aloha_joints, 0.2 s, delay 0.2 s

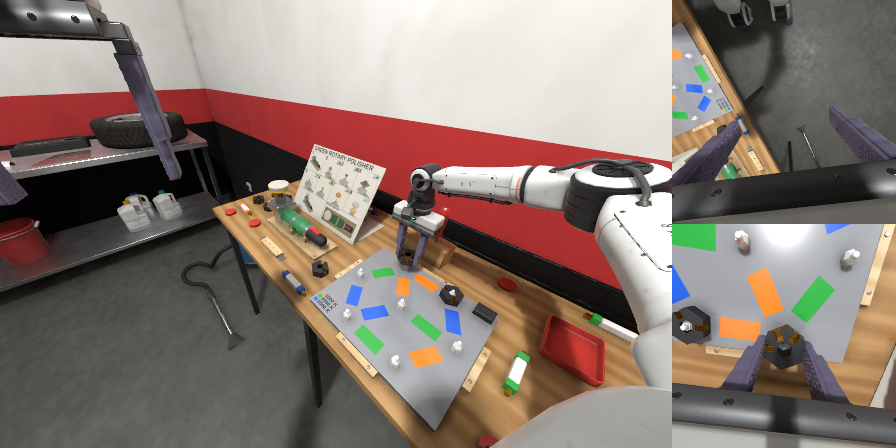R joints 99 58 -116 70 -79 75 -96, 520 -465 70, 0 0 -100, 96 27 0, 51. L joints 147 7 -129 60 -31 101 -142, 467 95 450, 0 0 -100, 0 100 0, 128. Torso joints 398. Base. Head -26 34. Camera 150 -38 545, 74 -36 -56, -43 -90 0
[2.557, 0.130, -2.245, 1.039, -0.534, 1.766, -2.479, 1.00, 1.735, 1.005, -2.026, 1.218, -1.374, 1.308, -1.680, 0.40, 0.398, 0.000, 0.000, 0.000, -0.449, 0.600]

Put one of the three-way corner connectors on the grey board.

[2.556, 0.129, -2.245, 1.038, -0.533, 1.766, -2.479, 1.00, 1.716, 1.006, -2.027, 1.216, -1.377, 1.291, -1.687, 0.32, 0.398, 0.000, 0.000, 0.000, -0.449, 0.600]
